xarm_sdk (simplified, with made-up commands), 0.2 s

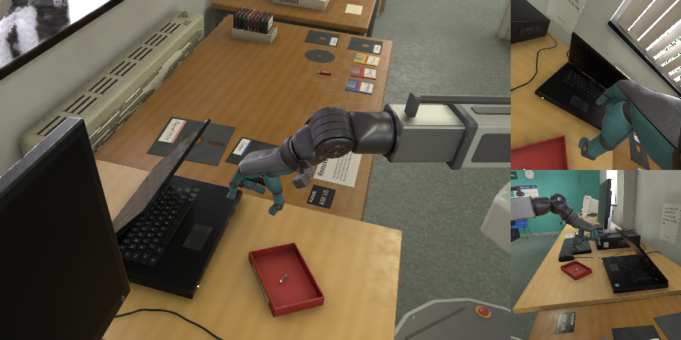R 338 633 163, 6 6 -100, 78 63 8, 44, tips 15 4 121, 15 91 121, 6 36 87, -9 32 78, -18 32 70. Camera -306 1030 813, 68 -42 -60, -48 -87 6
arm.set_servo_cartesian([338.5, 633.2, 162.6, 175.2, -0.2, 128.9])
arm.set_gripper_position(406)
arm.move_thumb(14.6, 3.9, 120.6)
arm.move_index(15.0, 90.6, 121.4)
arm.move_middle(6.3, 36.2, 86.6)
arm.move_ring(-8.6, 31.8, 78.4)
arm.move_little(-18.1, 32.2, 70.0)

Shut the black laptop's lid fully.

arm.set_servo_cartesian([370.8, 649.5, 200.0, 173.6, 0.0, 131.9])
arm.set_gripper_position(429)
arm.move_thumb(15.6, 1.9, 121.6)
arm.move_index(14.8, 92.5, 121.4)
arm.move_middle(6.3, 36.0, 87.2)
arm.move_ring(-8.6, 31.6, 78.0)
arm.move_little(-17.8, 32.4, 70.6)
